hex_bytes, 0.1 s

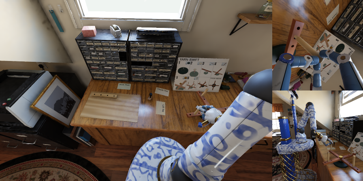R 424 612 345, -7 60 80, -3 -80 60, 8, tips 0 -5 131, 14 5 146, -14 6 146. Base. Camera 785, 0 78 63, 100 0 0

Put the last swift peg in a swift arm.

7CF7D67F88087F380CFFF800800800800800800800800800800800800
